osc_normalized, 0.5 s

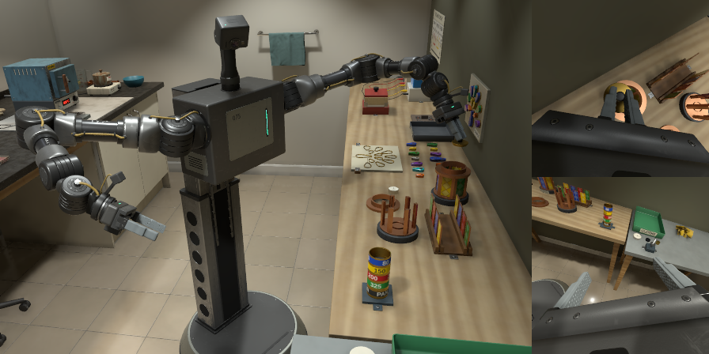R 312 -522 1106, 73 51 -46, 68 -62 39, 110. L 618 570 1084, 60 -14 -78, -22 -98 0, 14. Base. Camera 1164 -1028 1673, -63 66 -42, 74 67 -5

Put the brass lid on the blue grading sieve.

[0.000, 0.000, 0.000, 0.000, 0.000, 0.000, -1.00, 0.054, -0.679, 0.292, 0.006, 0.011, -0.102, 1.00, 0.000, 0.000, 0.000]
